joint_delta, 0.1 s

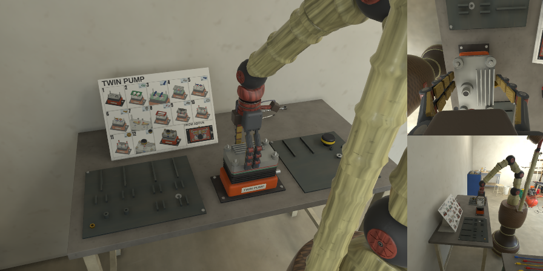R joints -20 1 33 102 -1 43 -75, 485 167 940, 1 -1 -100, 99 11 1, 106. Torso joints 175. Base. Camera -275 417 1582, 80 -12 -59, -15 -99 0

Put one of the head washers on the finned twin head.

R507482483500501535493500 B500500500
